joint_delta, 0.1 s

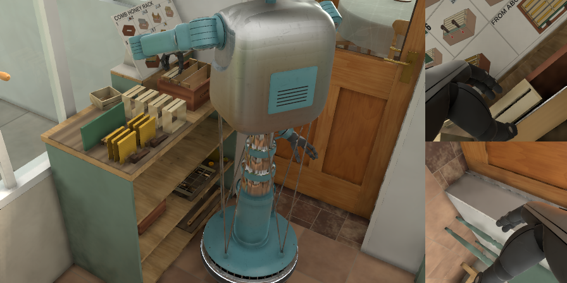R joints 31 13 -121 45 -110 76 -68, 60 -291 609, -85 -6 -52, 23 -93 -27, 96, tips 15 -12 123, 21 106 124, 4 106 125. L joints 67 35 -84 101 28 -94 105, 511 197 935, 3 1 -100, -80 -60 -2, 54, tips 16 -12 124, 24 -81 126, 6 -81 126. Torso joints 386. Base. Camera -1209 752 1822, 74 -33 -58, -39 -92 3

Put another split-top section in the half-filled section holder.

R501501500502500501502500 L528534513550531473490501t499501500 B500500500
